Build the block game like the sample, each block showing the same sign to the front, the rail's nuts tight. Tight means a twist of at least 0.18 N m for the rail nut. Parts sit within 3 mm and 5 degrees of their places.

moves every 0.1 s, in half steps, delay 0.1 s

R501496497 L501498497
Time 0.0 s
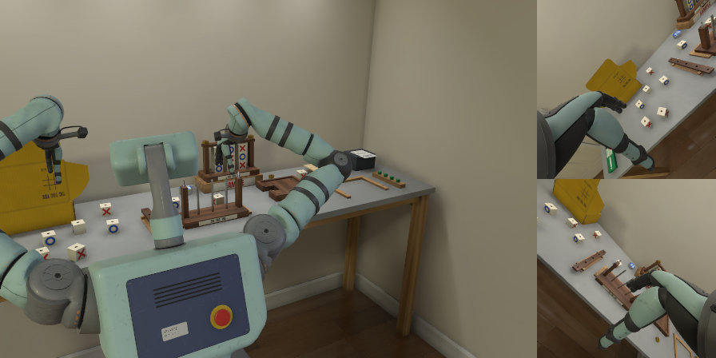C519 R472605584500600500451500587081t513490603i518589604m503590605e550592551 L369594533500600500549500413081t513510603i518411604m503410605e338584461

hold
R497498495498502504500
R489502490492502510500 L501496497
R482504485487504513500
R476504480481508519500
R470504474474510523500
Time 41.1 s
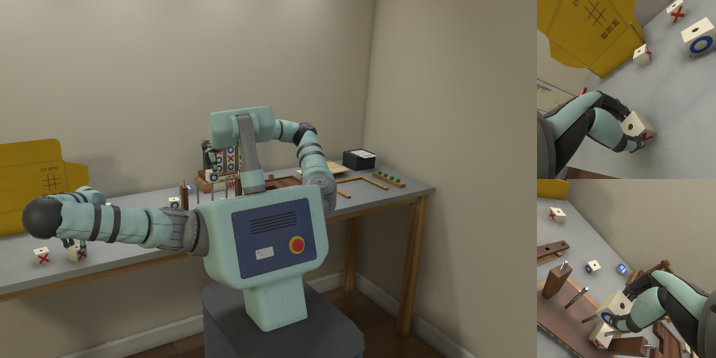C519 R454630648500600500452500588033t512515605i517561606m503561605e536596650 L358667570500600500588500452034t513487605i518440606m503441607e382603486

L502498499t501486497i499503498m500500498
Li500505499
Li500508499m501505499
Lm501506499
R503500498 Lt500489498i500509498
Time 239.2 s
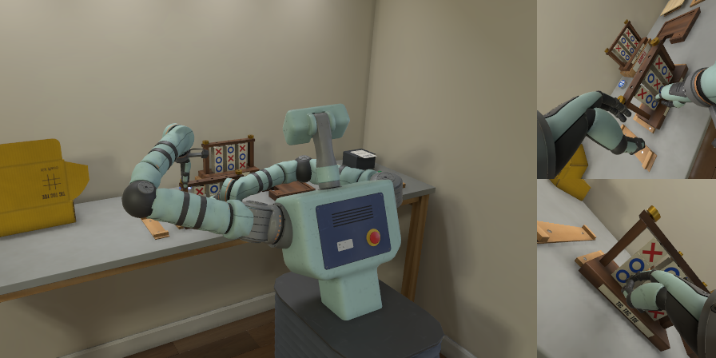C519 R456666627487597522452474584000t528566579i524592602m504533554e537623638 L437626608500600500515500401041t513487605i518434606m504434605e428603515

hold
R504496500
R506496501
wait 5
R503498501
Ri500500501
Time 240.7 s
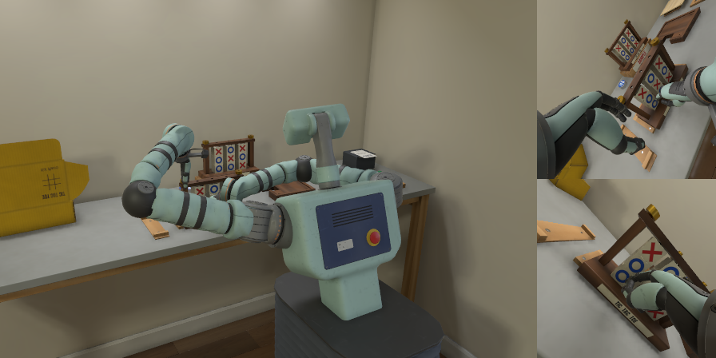C519 R457666628487597522452474584000t528566579i524591603m505533554e537623638 L437626608500600500515500401041t513487605i518434606m504434605e428603515

Ri501502499
R506496494
R510496486i501502499
R516492488i500500499
R522482498i500499500
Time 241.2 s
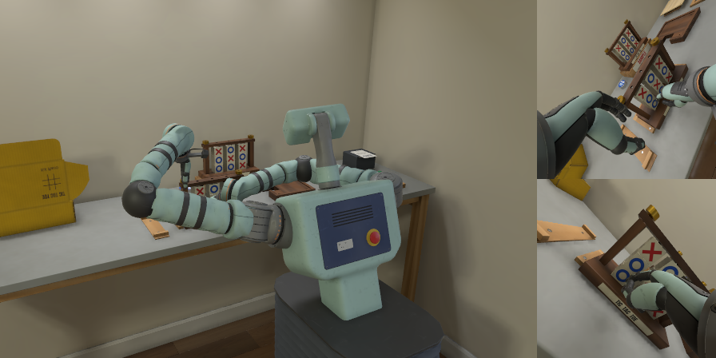C519 R458666626487597522452474584000t528566579i525593602m504533554e537622639 L437627608500600500515500401041t513487605i518434606m504434605e428603515

R531468509
R546452517
R557442519
R563434522
R567430524
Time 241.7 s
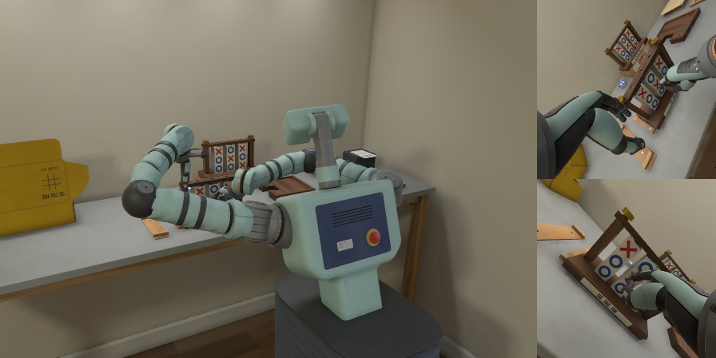C519 R469655630486597522452474584000t528566579i525592602m505533554e547613648 L437626608500600500515500401041t513487605i518434606m504434605e428603515

R568430526499500498500
R568430526
R569430523
R566432523
R559436523e557472519
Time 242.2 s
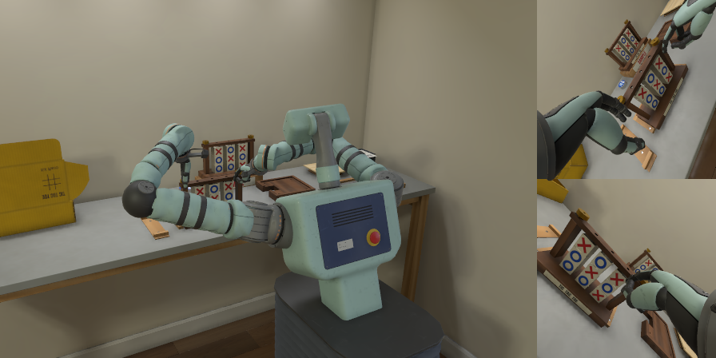C519 R487637637486597522452474584000t528566579i525592602m504533554e564599656 L437626608500600500515500401041t513487605i518434606m504434605e428603515

R548448517
R536464513
R521474508
R510488501
hold
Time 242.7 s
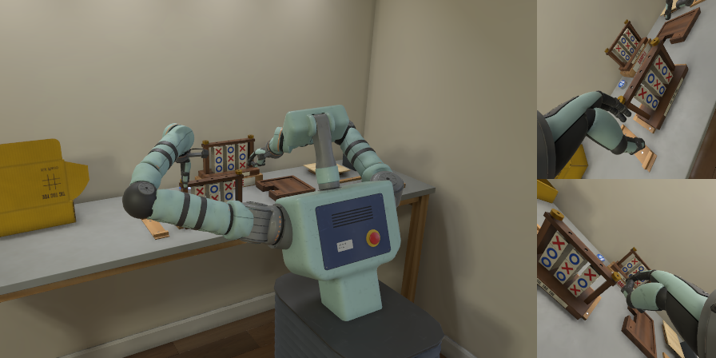C519 R497626641487597522452475584000t528566579i525592602m505533554e573594658 L437626608500600500515500401041t513487605i518434606m504434605e428604515

hold
hold
hold
hold
hold
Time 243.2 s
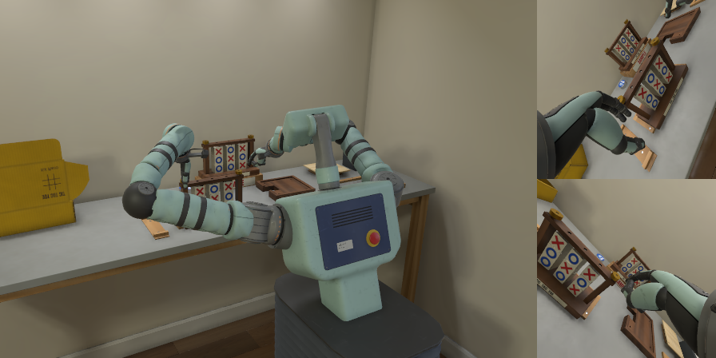C519 R497627641487597522452475584000t528566579i525592602m504533554e573594657 L437626608500600500515500401041t513487605i518434606m504434605e428604515

hold
hold
hold
hold
hold
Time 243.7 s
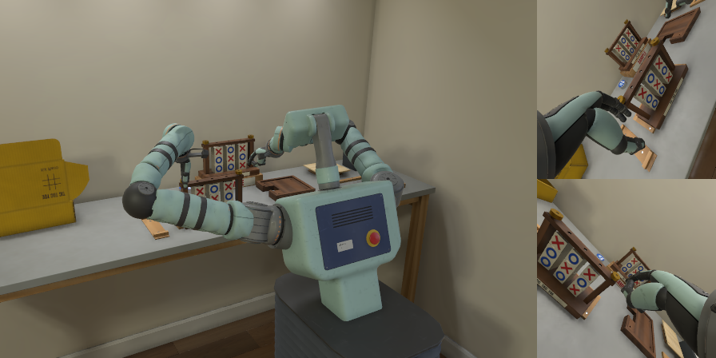C519 R497627641487597522452475584000t528566579i525592602m504533554e573594657 L437626608500600500515500401041t513487605i518434606m504434605e428604515

done
